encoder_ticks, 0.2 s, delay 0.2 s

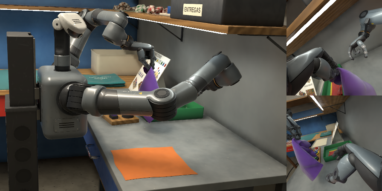R joints 76 55 -46 70 141 -92 -6, 560 -109 190, -67 35 -65, 43 90 4, 60, tips 16 8 124, 27 85 125, 6 85 125, -13 40 67. L joints 142 63 -87 117 -94 86 -87, 427 -7 291, 39 -2 -92, -91 -14 -38, 0, tips 17 -36 124, 24 -50 125, 6 -46 124, -14 -43 56. Torso joints 458. Base. Camera -149 -1466 549, 34 91 -24, 94 -34 5
2918,2678,1528,2849,3651,1000,1982,60,16,8,124,27,85,125,6,85,125,-13,40,67,3668,2766,1061,3383,982,3024,1062,0,17,-36,124,24,-50,125,6,-46,124,-14,-43,56,458,0,0,2048

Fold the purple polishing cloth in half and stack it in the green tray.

2941,2628,1523,2795,3659,938,1942,60,16,8,124,27,86,125,6,85,125,-13,41,67,3637,2851,1077,3431,987,2903,953,1,21,-69,107,22,-31,116,6,-32,114,-13,-42,57,458,0,0,2048
